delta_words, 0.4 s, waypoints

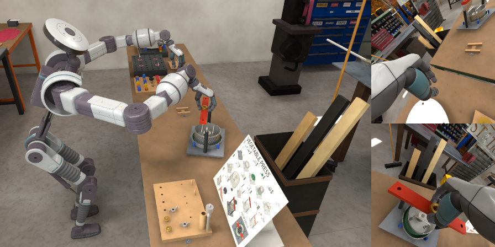R 136 889 1556, -1 100 0, 99 0 -11, 31, tips 21 32 153, 29 84 154, 6 84 154. L -46 914 2262, 0 100 1, -89 0 45, 16, tips 21 -40 153, 30 -76 155, 6 -76 155. Base. Camera 1107, 1 54 84, 100 -3 0

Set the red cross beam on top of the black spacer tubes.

R right 26 near 21 cw 1 close 15t503536487i500477492m500486495 L left 1 tipaway 0t500500500i500500500m500499499 B500500500
